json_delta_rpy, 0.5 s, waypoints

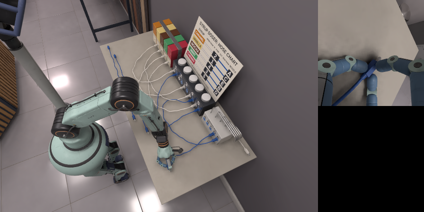R 377 -327 10, -7 -65 -76, -91 -26 31, 17, tips 0 -15 133, 15 9 133, -14 10 133. Base. Camera 247 -498 1086, 19 45 -87, 92 -40 -1

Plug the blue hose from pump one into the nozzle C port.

{"arm": {"position": {"x": -0.6, "y": -0.7, "z": -2.7}, "rotation": {"roll": -0.2, "pitch": 0.2, "yaw": 0.0}, "grip": 0.00, "thumb": {"thumb_x": 0.0, "thumb_y": 1.8, "thumb_z": -2.5}, "index": {"index_x": -6.3, "index_y": -4.0, "index_z": -4.3}, "middle": {"middle_x": 4.2, "middle_y": -4.7, "middle_z": -4.1}}, "base": {"forward": 0.4, "left": 0.0, "turn_left": 0.0}}
